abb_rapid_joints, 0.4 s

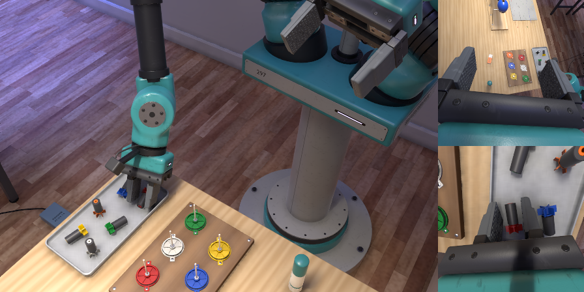R joints -5 50 111 -133 14 110, 694 -66 27, 47 17 -86, 35 -94 0, 30. L joints -8 4 119 -90 8 -107, 617 242 473, 85 -16 -51, -17 -98 3, 94. Camera 1012 425 769, -52 -45 -72, -66 76 0
T_ROB_R: MoveAbsJ [-4.9,50.5,111.1,-132.7,13.7,110.4], vmax, fine, tool0;
T_ROB_R: g_MoveTo 29.9;
T_ROB_L: MoveAbsJ [-8.4,3.7,118.9,-89.9,8.3,-106.5], vmax, fine, tool0;
T_ROB_L: g_MoveTo 94.0;

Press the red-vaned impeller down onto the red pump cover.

T_ROB_R: MoveAbsJ [-4.8,50.4,111.1,-132.6,13.1,110.4], vmax, fine, tool0;
T_ROB_R: g_MoveTo 0.0;
